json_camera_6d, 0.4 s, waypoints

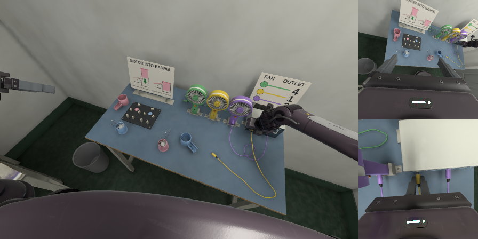R 398 51 795, 14 22 97, 94 29 -20, 11. L -413 -91 434, 47 1 88, 88 11 -47, 110. Base. Camera 741, 0 -57 -82
{"right": {"position": [0.398, 0.051, 0.795], "rotation": [0.321, -0.932, 0.169, 0.937, 0.287, -0.198], "gripper": 0.011}, "left": {"position": [-0.413, -0.091, 0.434], "rotation": [0.103, -0.994, -0.045, 0.878, 0.112, -0.465], "gripper": 0.110}, "base": [0.000, 0.000, 0.000]}

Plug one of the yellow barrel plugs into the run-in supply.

{"right": {"position": [0.403, 0.038, 0.801], "rotation": [0.325, -0.931, 0.165, 0.936, 0.292, -0.195], "gripper": 0.000}, "left": {"position": [-0.413, -0.091, 0.434], "rotation": [0.104, -0.994, -0.046, 0.878, 0.113, -0.465], "gripper": 0.110}, "base": [0.000, 0.000, 0.000]}
